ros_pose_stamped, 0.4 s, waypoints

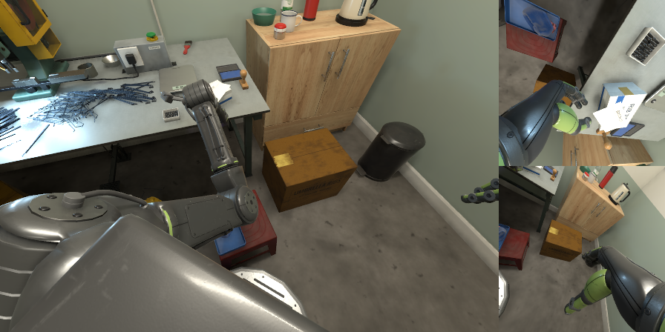R 344 -252 936, 0 1 -100, 91 41 0, 96, tips 15 -12 123, 21 106 124, 4 106 125, -13 107 122, -28 104 102. L 564 422 788, 90 34 -25, 24 9 97, 25, tips 15 -27 125, 24 -67 125, 6 -67 125, -10 -41 66, -21 -39 59. Camera 86 33 1233, 53 28 -80, 46 -89 0
right_pose: {position: {x: 0.3437, y: -0.2520, z: 0.9358}, orientation: {x: -0.542, y: -0.840, z: -0.001, w: 0.003}}
right_gripper: {position: 0.0960}
right_thumb: {thumb_x: 0.0149, thumb_y: -0.0120, thumb_z: 0.1231}
right_index: {index_x: 0.0211, index_y: 0.1056, index_z: 0.1242}
right_middle: {middle_x: 0.0039, middle_y: 0.1063, middle_z: 0.1253}
right_ring: {ring_x: -0.0125, ring_y: 0.1067, ring_z: 0.1216}
right_little: {little_x: -0.0282, little_y: 0.1044, little_z: 0.1022}
left_pose: {position: {x: 0.5635, y: 0.4223, z: 0.7883}, orientation: {x: 0.449, y: 0.652, z: 0.503, w: 0.348}}
left_gripper: {position: 0.0249}
left_thumb: {thumb_x: 0.0153, thumb_y: -0.0270, thumb_z: 0.1247}
left_index: {index_x: 0.0238, index_y: -0.0668, index_z: 0.1254}
left_middle: {middle_x: 0.0065, middle_y: -0.0670, middle_z: 0.1248}
left_ring: {ring_x: -0.0101, ring_y: -0.0407, ring_z: 0.0663}
left_little: {little_x: -0.0212, little_y: -0.0395, little_z: 0.0592}

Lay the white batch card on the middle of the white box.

right_pose: {position: {x: 0.3435, y: -0.2520, z: 0.9354}, orientation: {x: -0.542, y: -0.840, z: -0.001, w: 0.002}}
left_pose: {position: {x: 0.5445, y: 0.4061, z: 0.8105}, orientation: {x: 0.520, y: 0.596, z: 0.458, w: 0.405}}
left_thumb: {thumb_x: 0.0150, thumb_y: -0.0263, thumb_z: 0.1243}
left_index: {index_x: 0.0237, index_y: -0.0670, index_z: 0.1255}
left_middle: {middle_x: 0.0064, middle_y: -0.0669, middle_z: 0.1248}
left_ring: {ring_x: -0.0101, ring_y: -0.0408, ring_z: 0.0660}
left_little: {little_x: -0.0208, little_y: -0.0395, little_z: 0.0593}
